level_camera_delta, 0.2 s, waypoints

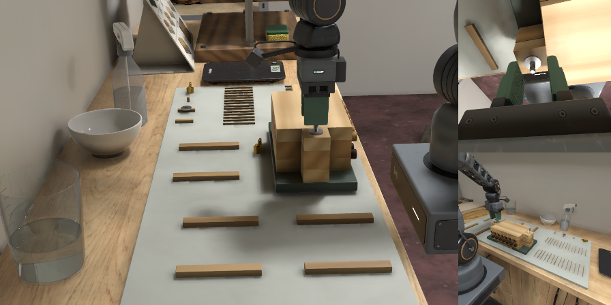R 129 405 1095, -1 100 0, 1 0 100, 34. Base. Camera 557, -1 40 92, 100 3 0

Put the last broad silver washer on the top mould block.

R477480538500500500500 B500500500
